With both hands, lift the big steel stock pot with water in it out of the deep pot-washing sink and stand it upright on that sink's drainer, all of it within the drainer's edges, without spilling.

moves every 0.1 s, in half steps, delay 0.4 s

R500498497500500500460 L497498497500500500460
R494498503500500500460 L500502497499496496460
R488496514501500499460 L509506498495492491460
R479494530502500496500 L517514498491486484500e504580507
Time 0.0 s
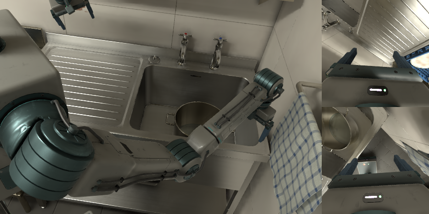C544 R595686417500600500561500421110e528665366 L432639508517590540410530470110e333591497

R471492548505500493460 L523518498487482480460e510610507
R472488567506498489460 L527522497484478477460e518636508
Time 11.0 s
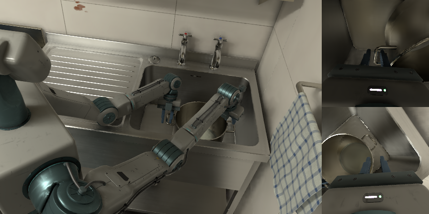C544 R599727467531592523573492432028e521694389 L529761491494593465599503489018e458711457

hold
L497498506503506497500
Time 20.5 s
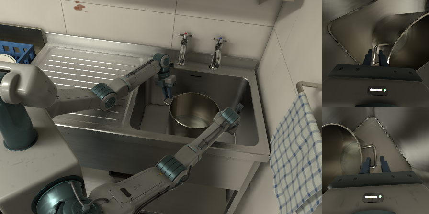C544 R598754480513583555579525444028e527712385 L532756532525594478577467446028e454712480

R498516504 L505512490484500482500
L502506493489500488500
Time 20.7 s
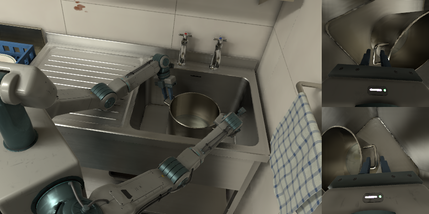C544 R598755481509580559577532445028e528712384 L533757532527593476576464447028e454712481

hold
hold
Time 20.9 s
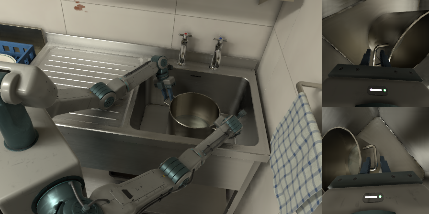C544 R598758483507578562576537446028e529710385 L534760531535588468573453450028e452712482

R496496496499500499472 L499496496500500500472
hold
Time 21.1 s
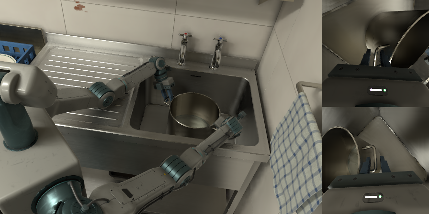C544 R598760483506578563576537446028e530708385 L534761530539585464570447452028e451712483

hold
hold
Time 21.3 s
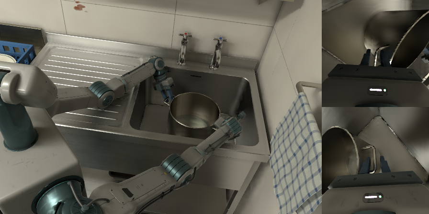C544 R598760483506578563576537446028e530708385 L535761530540584463569446453028e451712483

hold
hold
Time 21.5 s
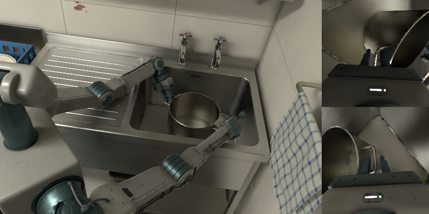C544 R598760483507578562576537446028e530708385 L535761530540584463570446453028e451712483

L497496497
hold
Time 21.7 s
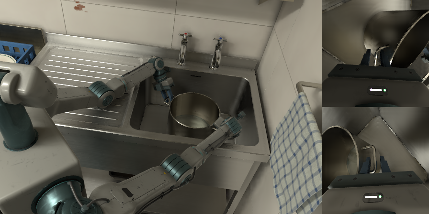C544 R598760483507578562576536446023e530708385 L535761530540584463570446453028e451711483

hold
hold
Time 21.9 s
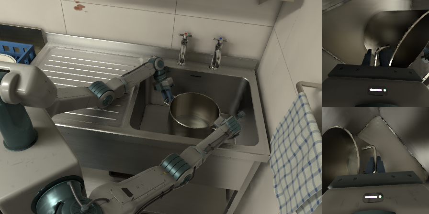C544 R598760484507578562575536445009e529708386 L535761530540583463569445453008e451711483

R490494493500498503500 L494496497500502500500
R482492489498498510500 L493494498500504500500
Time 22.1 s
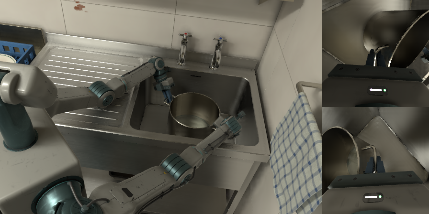C544 R598760484507578562575536445009e529708386 L535761530540584463569445453008e451711483

R468490483494496520500 L492494500500506500500
R454488480489496526500 L487492501500510500500
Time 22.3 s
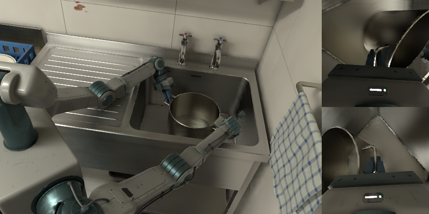C544 R598760484507578562575536445009e529708385 L535761530540584463569445453009e451711483

R446486476487494531500 L481492503500512500500
R443484479489494532500 L480490505500512500500
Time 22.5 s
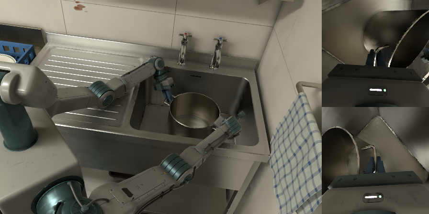C544 R597760484507578562575537445009e529709385 L535761530540583463569445453009e451711484

R447482484492494527500 L480488505500510500500
R457478488495494521500 L483484505
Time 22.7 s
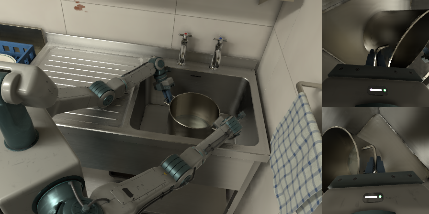C544 R596760482502580560573540444009e530708385 L535761530539583461568445451009e452710484

R469470493 L486476502501504499500
R480462496 L490468498
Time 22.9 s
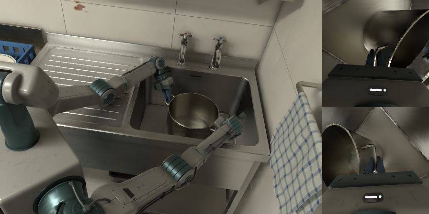C544 R592760480495582557569544442009e530708385 L534761531538583460566445449009e452708485

R487452498 L493456495
R492444497 L496446493501500499500
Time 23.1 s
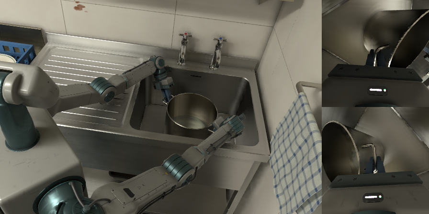C544 R589760479488583554566548442009e530708385 L533761531536584459565446447009e452706486

R493440493 L499442490
R495436491 L498438491
